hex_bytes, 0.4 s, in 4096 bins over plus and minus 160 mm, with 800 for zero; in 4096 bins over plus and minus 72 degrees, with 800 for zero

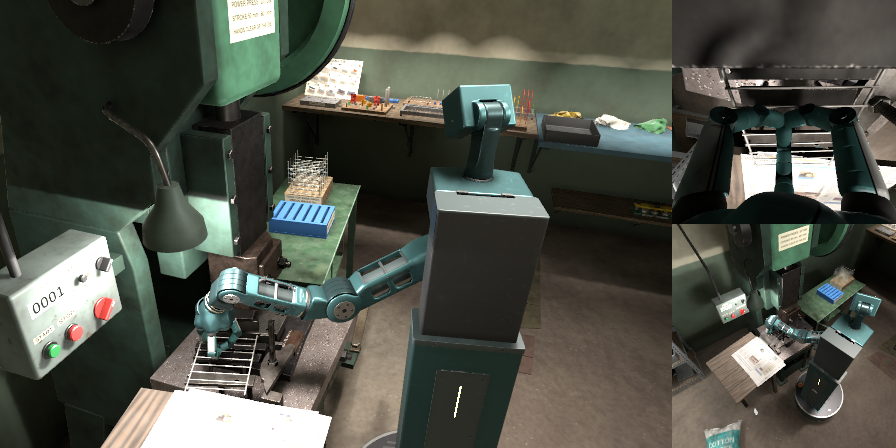R -277 877 932, 0 100 0, 86 0 -52, 1, tips 0 -8 137, 7 4 138, -9 5 137. Base. Camera 1754, 1 47 88, 100 -3 0

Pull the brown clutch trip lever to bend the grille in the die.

8547C690480B819809FFF800800800800800800800800800800800800
